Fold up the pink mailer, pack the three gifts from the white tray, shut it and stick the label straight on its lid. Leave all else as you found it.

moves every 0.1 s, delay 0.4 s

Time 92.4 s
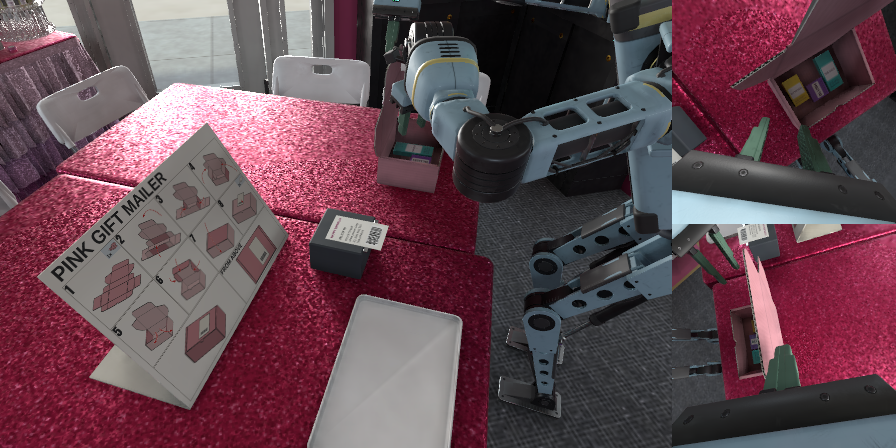C541 R530600524485587452405500531000e613569565 L539618468499595533594490534040e553583376

R492497470 L478493502509525505496
R492497470 L473499504509525505500
R492498472 L471504506508523505500
R494499483 L481504505505514503500
L493502502
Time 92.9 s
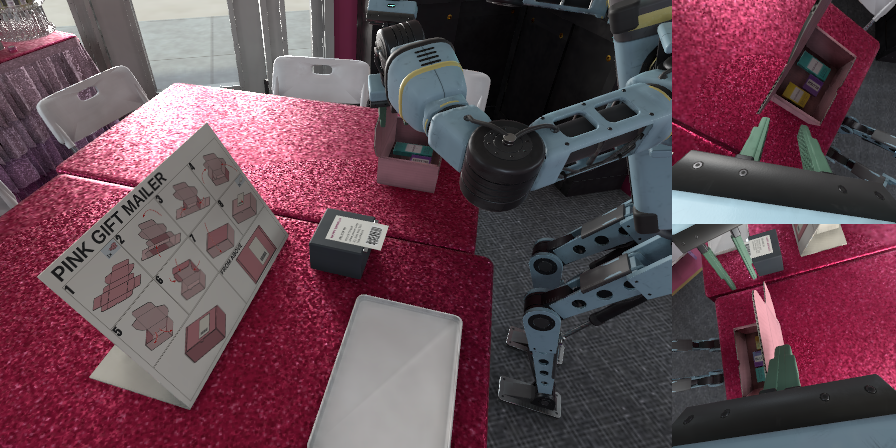C541 R526599509485587452405500531000e607567555 L529614468509589544599494491038e553584374

R501499500
L500500500500500501500
L500500500
hold
hold
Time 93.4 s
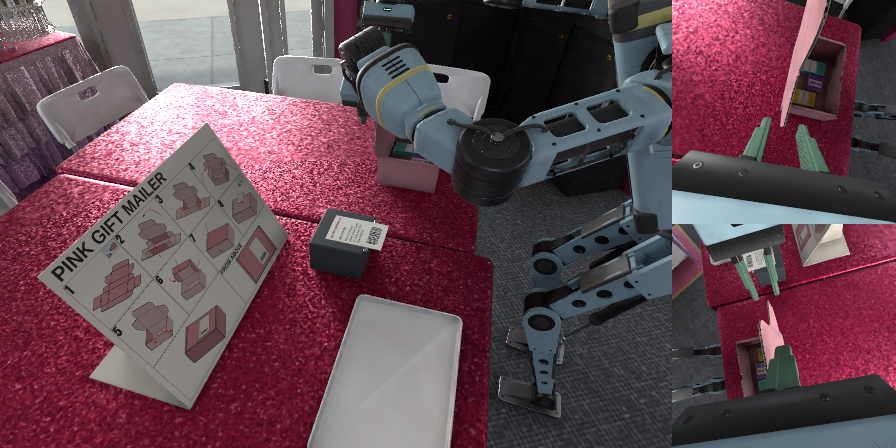C541 R524598502485587452405500531000e605566549 L521615470516586548595500469036e552585379

hold
hold
hold
R501500500
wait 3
L502515507500500500490
